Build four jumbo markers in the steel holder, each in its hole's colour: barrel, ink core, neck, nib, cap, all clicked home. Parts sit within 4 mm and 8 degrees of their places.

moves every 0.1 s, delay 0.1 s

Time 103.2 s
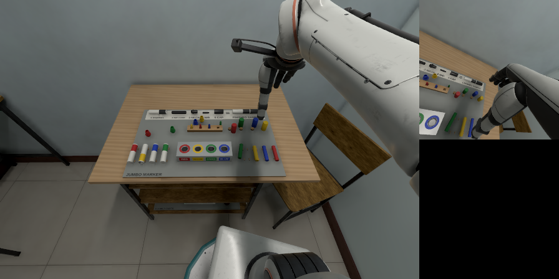C551 R541593369499600500525500597136t521485675i530648677m506649678r482650673l460647646e544532232

hold
Ri499500500m500497500
R501499500i497500500m500473498r500485502l500497502
Ri494500500m501438479r501441491l502469509
R500500499i493500499m502423446r502416458l509424494
R500500499m503444439r503429424l511413454
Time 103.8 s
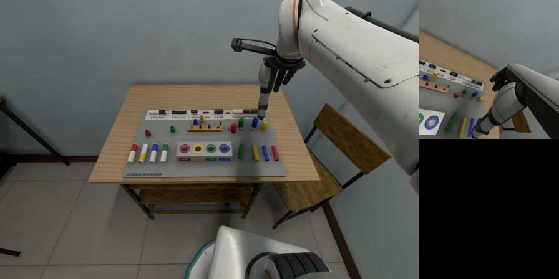C551 R541593369499600500525500597119t521485675i525648677m506601667r483609671l461627654e544532232

Rm502476456r501467433l506445432
Rm501495483r501494465l502484452
Rm500498491l499503479
Ri499501500m500500493r501500498l501501494
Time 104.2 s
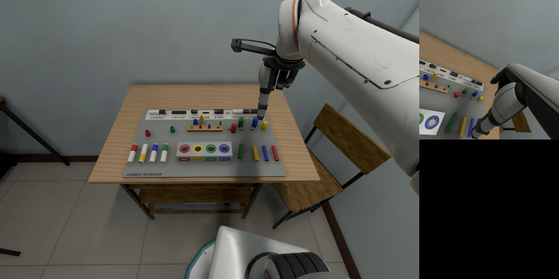C551 R540593369499600500525500597097t521484675i522643678m509562612r485557596l469554591e544532232

R498498499500499500500t500506501i499496500m500500495l501501495
R494496499500496501500t500511501i500490500
R488498499499493502500t500513501i500488500
R482503498499490502500t500513500i500489500
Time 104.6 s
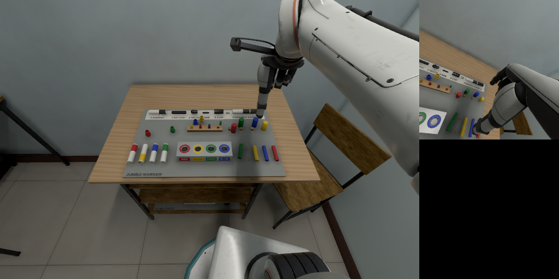C551 R538592369499600500521500598085t522493676i521635678m509562606r486557594l470555585e544532232

R476508498499486502500t500512500i500488500
R472511498498483503500t500513500i500488500
R470513498498482504500t500513500i500489500
R470514498498481505500t500512500i500488500
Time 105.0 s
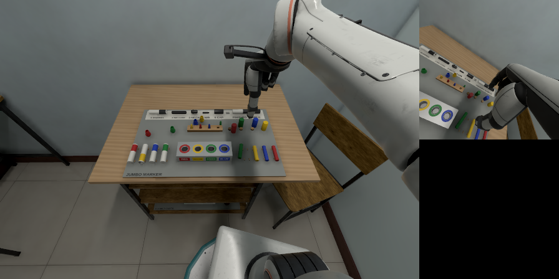C551 R527596368496600497499503600061t522509677i521620678m509562606r486557594l470555585e545532234

R470514498498481505500t500511500i500488500
R470514498498481504500t500510500i500488500
R469514498498482504500t500510500i500488500
R469514498498482505500t500509500i500488500
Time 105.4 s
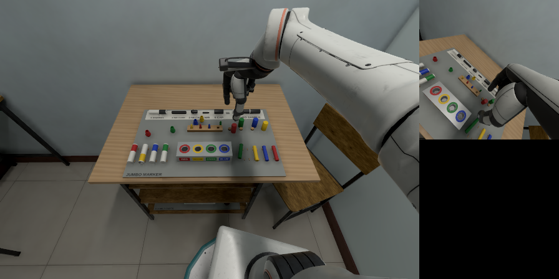C551 R514602367494599492470506595040t522522677i522606678m509562606r486557594l470555585e544531239

R469515498498481505500t500510500i500487500
R470515498498481505500t500510500i500487500
R469516498498482505500t500511500i500494500
R469515498498482505500t500511500i500494500
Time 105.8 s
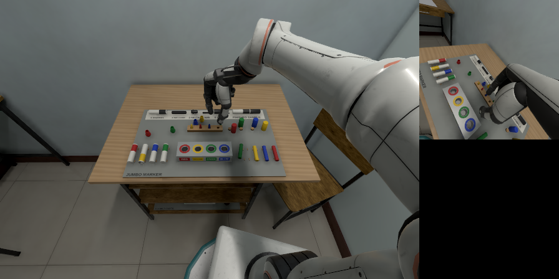C551 R500609366491599487445506583021t522534677i522591679m509562605r486557594l470555585e544531247

R469515497498481504500t500511500
R470516498498482504500t500502499i501492498m500500499r500501499l500500499
R469516498498482505500t501511496i502485495m500500496r500500496l501501497
R469516497498482505500t500499500i500499500m500500501r500500499l501500500
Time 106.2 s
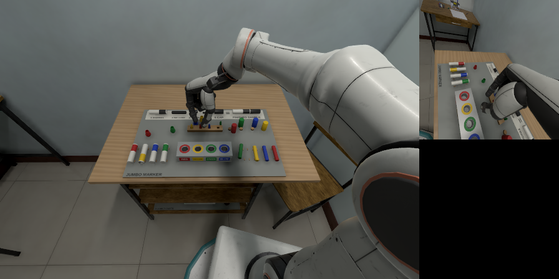C551 R486616366491598481423505564007t522544676i523584677m509562605r486557594l469556584e541531259

R469516497498482505500t500507499i500497499m500500499r500500499l501500499
R469517498498481504500t500511498i501493498m500500496r500501497l500500497
R470517498498481504500t501517495i502486494m500500495r500500496l501500496
R470517497497482504500t500495502i499507502m500500503r500500502l500500502
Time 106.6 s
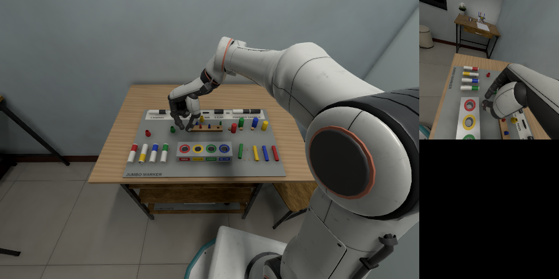C551 R474622365492597477410503543000t522552675i523577676m509562603r486557592l470556583e537534273

R470518497497482504500t499491503i498513504m500500503r500500503l500500503
R470519498498482504500t499491503m500500503r500500503l500500503
R474518498498484504500m500500501r500500502l500500501
R479515497498487504500r500500501
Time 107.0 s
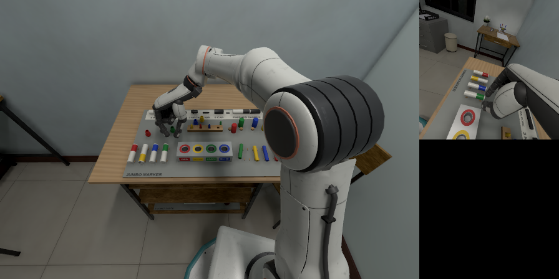C551 R463630365496596471401499512005t521548676i522585678m509562604r486557593l470556584e534539289

R486511498499491503500m500500501
R493508499499495502500
R497504499500497501500
R499502499
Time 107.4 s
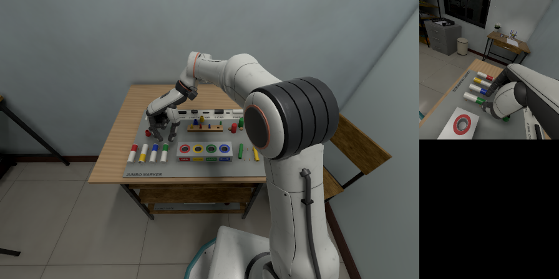C550 R456632368497595469400496499006t521547677i522586678m509562605r486557594l469556584e528542301

hold
hold
R501499499
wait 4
R501498498
hold
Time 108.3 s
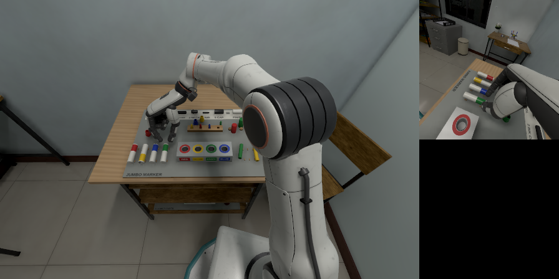C551 R457635364497595470400496499006t521547677i522586678m509562605r486557594l469556584e529545298

R501498498
hold
R501499499
Rt502500500i500502500m499497499r500497499l501498500
Rt509499500i503505500m499494499r500495498l502496499
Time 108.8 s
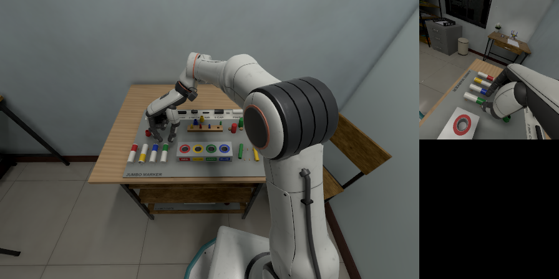C551 R457635364497595470400496499006t521547677i522586678m509562605r486557594l469556584e529545297

Rr500495498
Ri503502500m500494498r500495499l502497500
Ri503500500m500494498r500496500l502498502
Ri503499500r500497501
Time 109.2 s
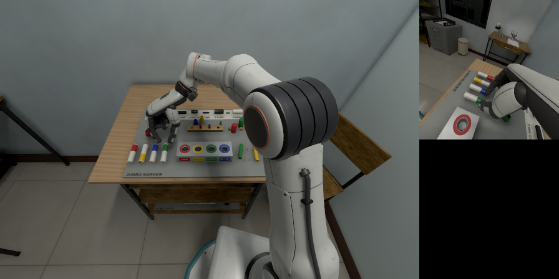C551 R457635364497595470400496499006t530546677i525590678m508556604r486551592l471551583e529545297

Ri503500500r500497502l502499503
Ri502500500r500498502l502499503
Rl502499503
Rl502499502
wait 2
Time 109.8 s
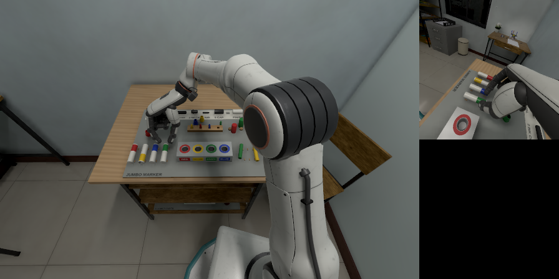C551 R457635364497595470400496499003t530546677i529590678m508551603r487547596l472548588e529545297

R501503500
R500509501500500501500
R500514501
R500516500
R501514499
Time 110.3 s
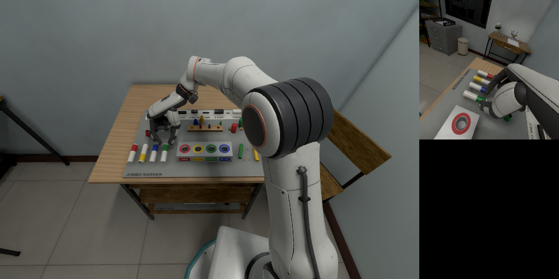C551 R457639365496595469400495499003t530546677i529590678m508551603r487547596l472548588e528546299

R501510499
R501505499
R501502499
hold
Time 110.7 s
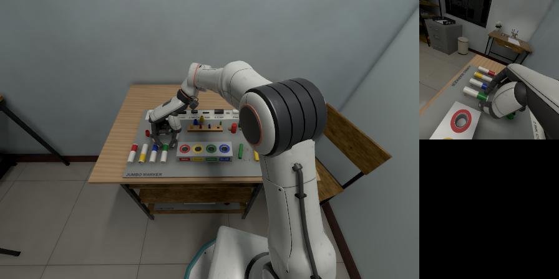C551 R457644365496595469400495499003t530546677i529590678m508551603r487547596l472548588e528547300

hold
R500499499i501500500
Ri501499499
hold
hold
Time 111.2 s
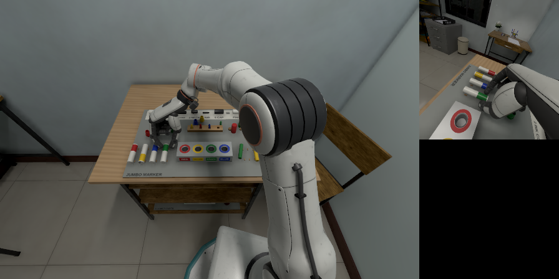C551 R457644365496595469400495499003t530546677i530589678m508551603r487547596l472548588e528547300

R501500499i500501501
R501501499
hold
hold
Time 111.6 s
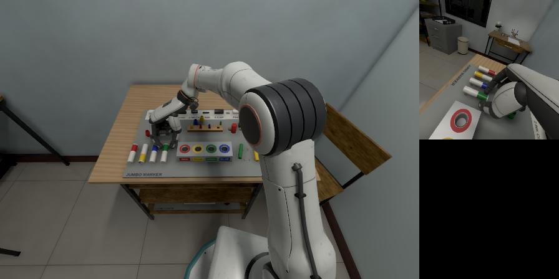C551 R457645365496595469400495499003t530546677i530590678m508551603r487547596l472548588e528547300

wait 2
R500500499
hold
R501500499
hold
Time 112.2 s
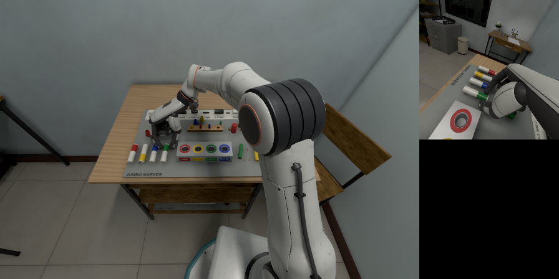C551 R457645365496595469400495499003t530546677i530590678m508551603r487547596l472548588e528547301

hold
R500500499
R500501499
Rt499499501i499500500
hold
Rt498499501
R501501498
Rt500503501i501494500
Rt500512500
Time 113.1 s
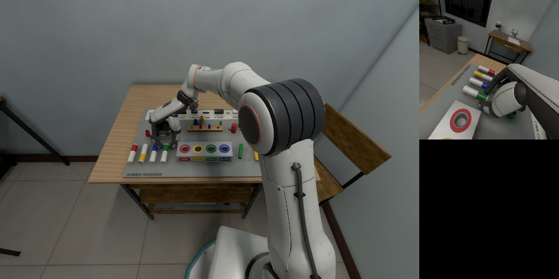C551 R457645365496595469400496499003t530546677i529590678m508551603r487547596l472548588e528547301

Rt501511499
Rt502510498i499495498
Rt502508498i498491497
Ri498489496
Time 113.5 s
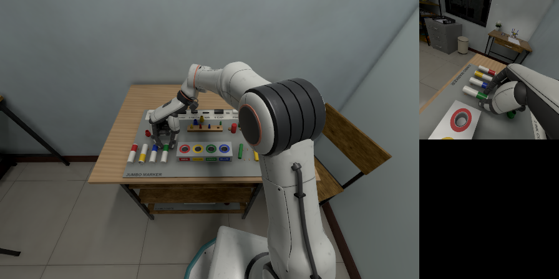C551 R457645365496595470400496499000t531550679i531588679m508551603r487547596l472548588e528547301

Ri499488496
Ri500488496
Ri500489497
hold
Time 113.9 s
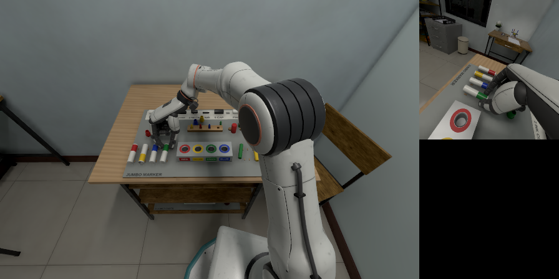C551 R457645365496595470400496499000t531549679i529586678m508551603r487547596l472548588e528547301

Ri500491498
hold
Ri501490498
Ri500490497
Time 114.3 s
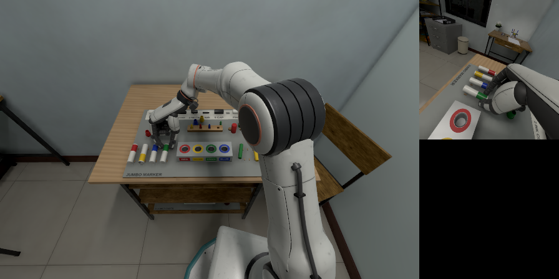C551 R457645365496595470400496499000t531549679i530586679m508551603r487547596l472548588e528547301

Ri499489496
R501501498i498490496
R501497498i497489496
R501491498501501499500
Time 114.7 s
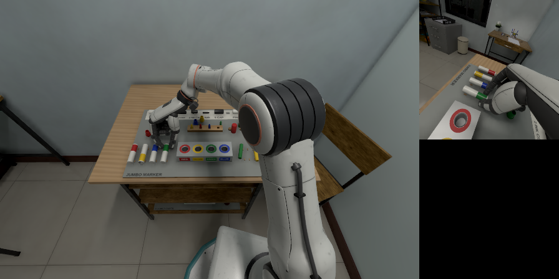C551 R457645365496595470400495499000t531549679i531585678m508551603r487547596l472548588e528547301

R501482497504503498500i498489496
R502476496508505496500
R503474495512506493500i501490497
R504475495514507492500i502491498
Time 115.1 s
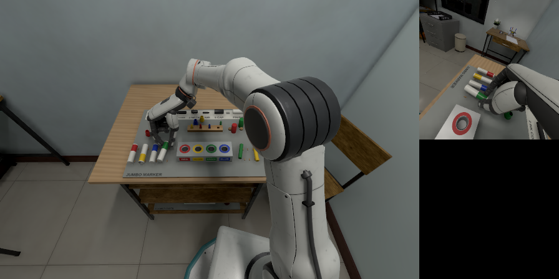C550 R456636368498597475400499503000t532548679i528584677m508551603r487547596l472548588e528540298

R506476494515508492500
R509477494516509491500
R510478493516508491500
R511480492515508491500
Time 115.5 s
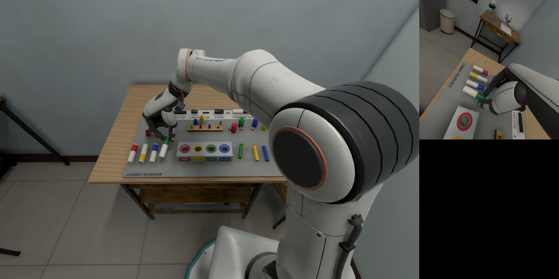C551 R460629364509600496402509517000t532548679i530584678m508551603r487547596l472548588e534534277

R513483492515508491500
R515484492515508491500
R516486493515508491500
R516488493515508491500
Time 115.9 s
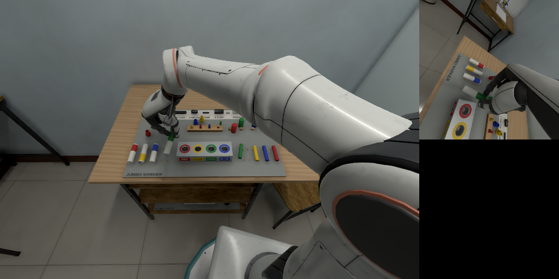C551 R463623360522596516407516533000t532548679i530584678m508551603r487547596l472548588e537531259

R517490492515508491500
R518491492515508490500
R518492492515508490500
R518494493515509490500
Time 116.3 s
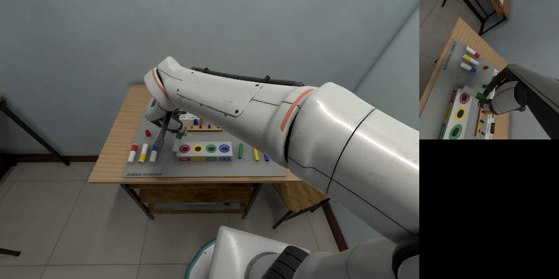C551 R471618358537587533414518548000t532548679i530584678m508551603r487547596l472548588e543531249

R519496493515509490500
R519497493515508490500
R520498493515508490500
R520500494515509490500
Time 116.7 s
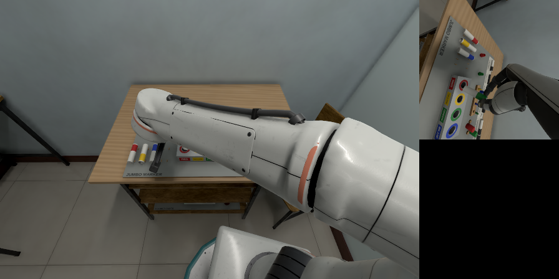C551 R479615355552572545424517562000t532548679i530584678m508551603r487547596l472548588e549531244

R520501494516509490500
R520503494516509490500
R520505495515510490500
R518507496514509490500
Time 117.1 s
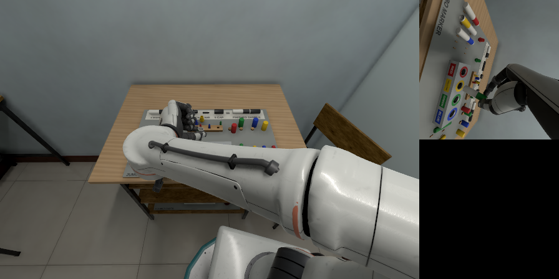C551 R487615353565556551433511573000t532548679i530584678m508551603r487547596l472548588e549531245

R516509496513508491500
R513509496510507493500
R508508498507505495500
R504506499504503497500
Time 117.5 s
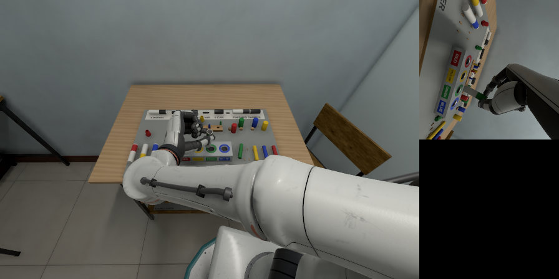C551 R496618352577536552444502583000t532548679i530584678m508551603r487547596l472548588e541531250

hold
R502501500500501498500
hold
hold
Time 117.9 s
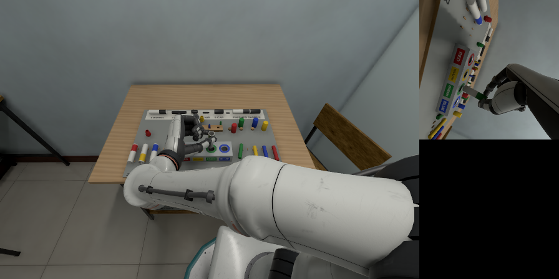C551 R497619351580532551446500584000t532548679i530584678m508551603r487547596l472548588e537531252

hold
hold
hold
R501501500
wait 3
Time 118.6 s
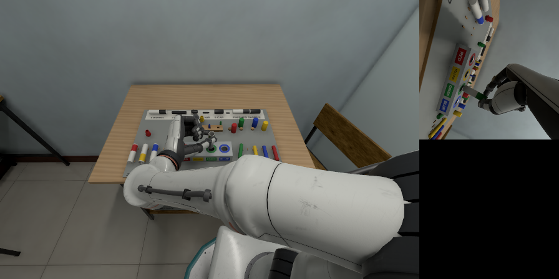C551 R497619351580531551446501584000t532548679i530584678m508551603r487547596l472548588e537531252

R501499500498500500500
R501499501496500499500
R500499501495500498500
R500501501494500498500
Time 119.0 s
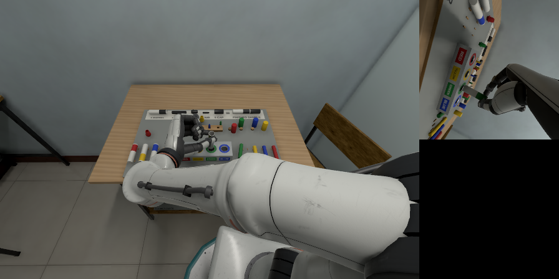C551 R497619352581532549446505584000t532548679i530584678m508551603r487547596l472548588e537531252

R500502500
R501502500
R501504499500500500500
R501505500
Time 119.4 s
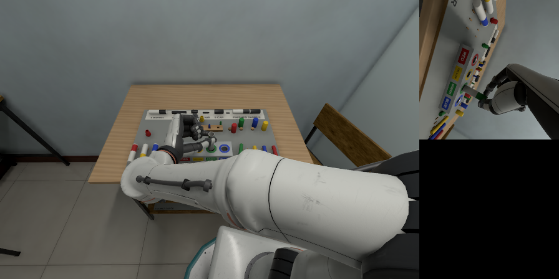C551 R496620352581533548446509584000t532548679i530584678m508551603r487547596l472548588e537531253

R501503500
hold
hold
hold
R500504500
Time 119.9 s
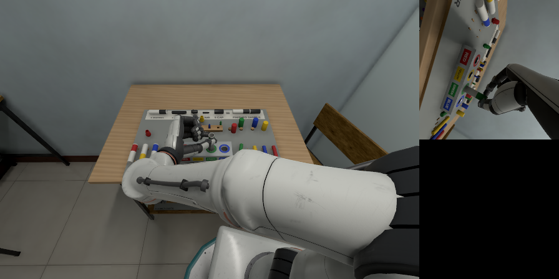C551 R496622352581533548447509584000t532548679i530584678m508551603r487547596l472548588e536531253

R500509500500500499500
R500513500
R501515500
R501513499
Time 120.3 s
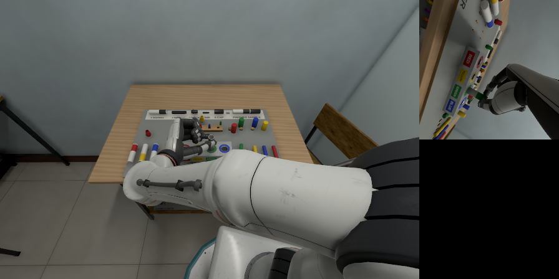C551 R496625352582532548447510584000t532548679i530584678m508551603r487547596l472548588e533531255

R501509499
hold
hold
hold
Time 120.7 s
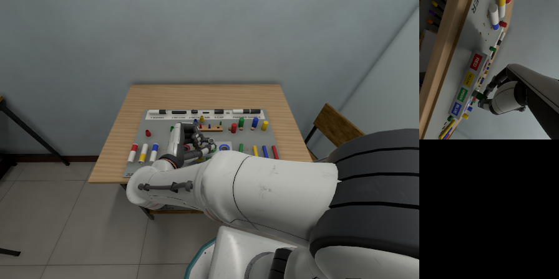C551 R498629356582532548447510584000t532548679i530584678m508551603r487547596l472548588e532531260

Rt501489499i500506500
Rt503492498
Rt504493498i499506500
Rt500494499i500505500
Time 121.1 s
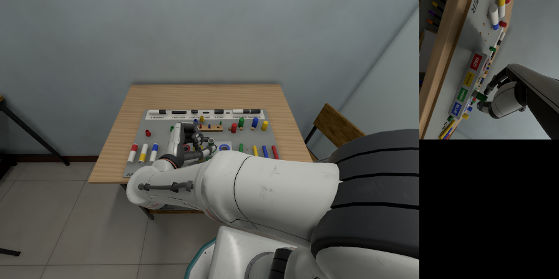C551 R496630352582532548447510584008t534541678i530589678m508551603r487547596l472548588e530532256

Rt497500500i500501500
Rt495503500
Rt497505500
Rt498504500
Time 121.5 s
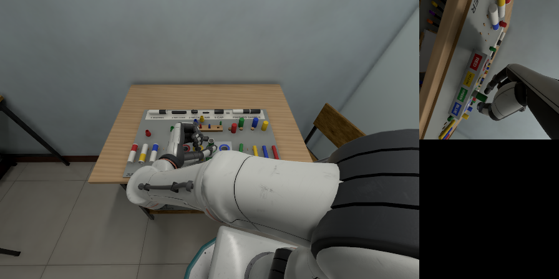C551 R496630352582532548447510584009t531540677i530591678m508551603r487547596l472548588e530532256

hold
Ri500499500
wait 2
R501495500498499501500
R499490500496498502500
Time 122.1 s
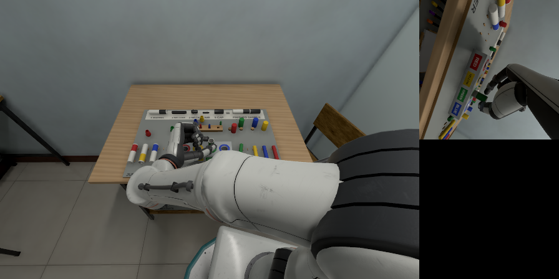C551 R496630352582532548446510584006t530543677i530589678m508551603r487547596l472548588e530532256

R496487501493497504500
R491488502490496506500
R488490503488494508500
R484492503486493509500
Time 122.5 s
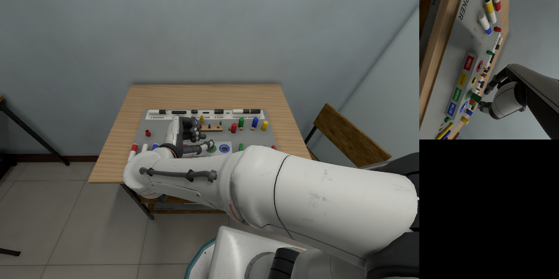C551 R493625352576543548441517579006t530543677i530589678m508551603r487547596l472548588e538531252

R483494503485493510500
R482496504484493510500
R483498504484493510500
R483499504485493511500
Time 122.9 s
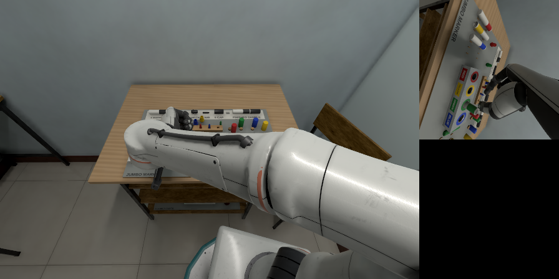C551 R484624354565563543430525567006t530543677i530589678m508551603r487547596l472548588e543531249

R483500504484493511500
R484500504484493510500
R484502505485493510500
R483503505484494511500
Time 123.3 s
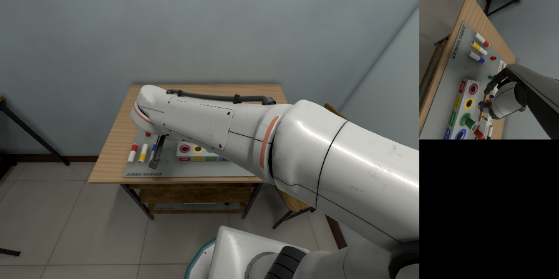C551 R476625355552578534421528555006t530543677i530589678m508551603r487547596l472548588e542531250

R483504505484494511500
R483504505484493510500
R484505505484493510500
R484506505484494510500
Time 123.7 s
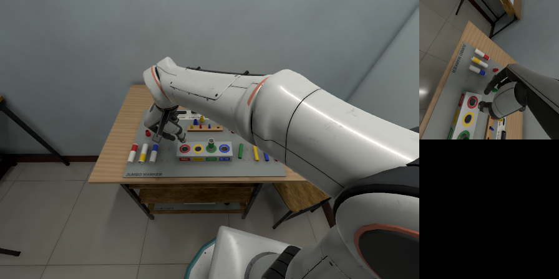C551 R466627357535592517411527537006t530543677i530589678m508551603r487547596l472548588e537531257

R483507504484494511500
R483507504484494511500
R483508505484494510500
R483509504484494510500
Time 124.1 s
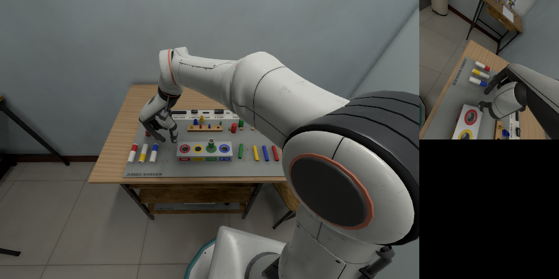C551 R457630358520598498405520523006t530543677i530589678m508551603r487547596l472548588e531534270

R483511504484494511500
R484511504484493511500
R484512504484493511500
R484513503484494510500
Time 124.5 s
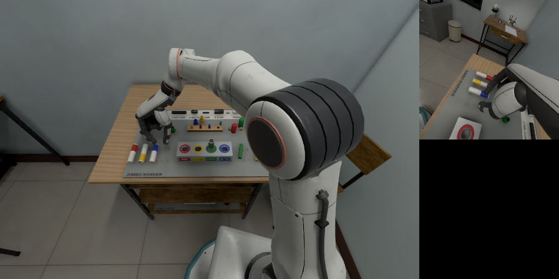C551 R448634359507597477401509508006t530543677i530589678m508551603r487547596l472548588e524541286

R487513502486495509500
R490511501489496507500
R495508500493498505500
R498506500496499503500
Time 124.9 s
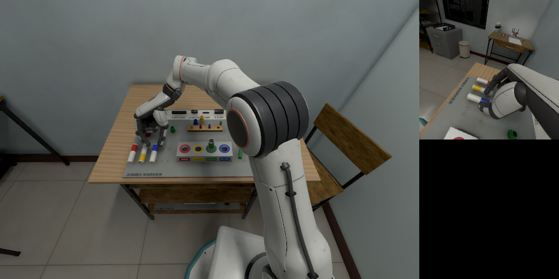C550 R445635365498592460400498500006t530543677i530589678m508551603r487547596l472548588e522547305

R500503499
R500501499499500500500
hold
hold
